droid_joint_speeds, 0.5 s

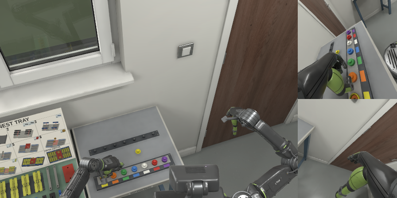R joints 97 63 -60 114 -101 98 -133, 450 -279 1039, 0 0 -100, 100 0 0, 96, tips 15 -12 123, 21 106 124, 4 106 125, -13 107 122, -28 104 102. L joints 115 99 -117 125 109 -57 -39, 333 316 835, 2 -5 -100, -53 85 -5, 14, tips 17 -27 107, 17 -67 108, 6 -45 70, -10 -41 62, -22 -40 55. Torso joints 290. Base. Camera -444 207 2406, 62 -5 -78, -8 -100 0

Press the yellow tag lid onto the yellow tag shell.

[-0.01, 0.01, 0.00, 0.01, -0.01, -0.01, 0.00, 0.00, 0.000, 0.000, 0.000, 0.000, 0.000, 0.000, 0.000, 0.000, 0.000, 0.000, 0.000, 0.000, 0.000, 0.000, 0.000, -0.07, -0.68, -0.05, -0.02, -0.60, 0.48, 1.24, 0.86, 0.000, 0.000, 0.000, 0.000, 0.000, 0.000, 0.000, 0.002, 0.003, 0.000, 0.001, 0.006, -0.001, -0.001, 0.007, 0.005, 0.000, 0.000, 0.000]
